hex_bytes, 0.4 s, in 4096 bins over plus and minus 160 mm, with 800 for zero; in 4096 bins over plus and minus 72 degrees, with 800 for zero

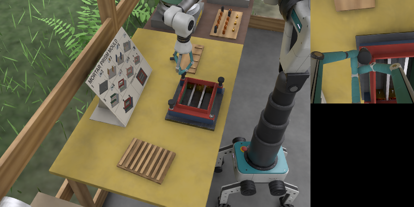R 91 1066 1164, 0 100 0, 61 0 -80, 27, tips 0 -15 197, -26 8 181, -8 -16 190. Base. Camera 1166, -3 74 67, 100 4 0

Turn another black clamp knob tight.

80280B7FA800800800D547ED6D685D9BC84D8AF6EE9608B0800800800
